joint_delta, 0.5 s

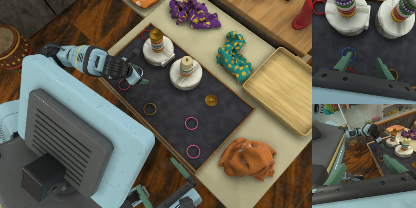R joints 77 33 0 139 -64 89 3, 304 -128 356, -3 92 -40, 100 2 -4, 110. L joints 76 58 -48 129 -125 93 56, 481 275 90, 41 -1 -91, -3 -100 0, 72. Torso joints 385. Base. Camera 353 -151 1004, 11 29 -95, 80 -59 -9

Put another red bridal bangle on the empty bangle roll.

R500500500500500500500500 L370660521622471407595500
